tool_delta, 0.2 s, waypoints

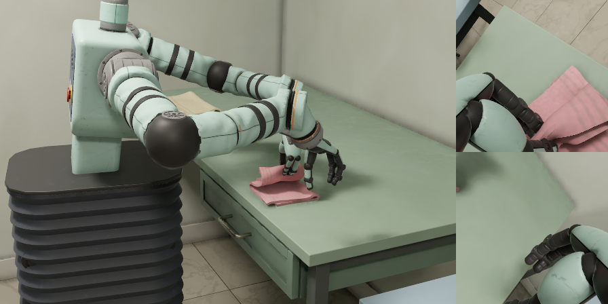R 196 502 1234, 0 100 1, 85 0 53, 45, tips 13 11 105, 18 68 105, 4 68 105. L 147 580 1488, -10 95 29, -31 -31 90, 5, tips 14 -18 104, 16 -37 103, 5 -36 104. Base. Camera 1445, 0 33 94, 100 0 0

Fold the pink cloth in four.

R501500500500500500500t500499500m500500500 L500478512494500500495t500484496i500509495m499504498 B500500500
